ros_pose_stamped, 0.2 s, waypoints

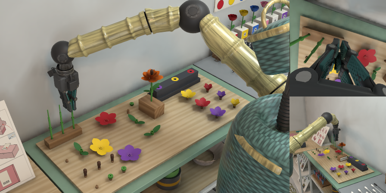R 839 166 149, 0 0 -100, -6 -100 0, 5. Base. Camera -335 905 1126, 59 -58 -57, -70 -72 0
pose: {position: {x: 0.8394, y: 0.1660, z: 0.1493}, orientation: {x: 1.000, y: -0.031, z: 0.000, w: 0.001}}
gripper: {position: 0.0054}
base: {forward: 0.0000, left: 0.0000, turn_left: 0.000}

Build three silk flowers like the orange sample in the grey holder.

pose: {position: {x: 0.8391, y: 0.1664, z: 0.1547}, orientation: {x: 1.000, y: -0.031, z: 0.000, w: 0.001}}
gripper: {position: 0.0000}
base: {forward: 0.0001, left: 0.0000, turn_left: 0.000}
